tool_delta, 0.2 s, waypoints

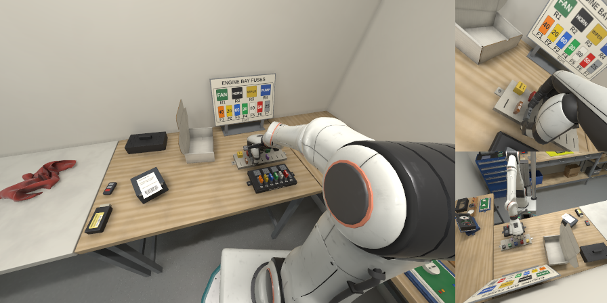R 133 595 558, 0 100 0, -21 1 98, 17, tips 21 40 176, 21 95 178, 9 62 105, -14 57 93, -30 55 85. Base. Camera 641, 0 69 72, 100 0 0

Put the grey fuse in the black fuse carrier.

R500499500500500499495t500507501i500501500m500500499r500500500l500500500
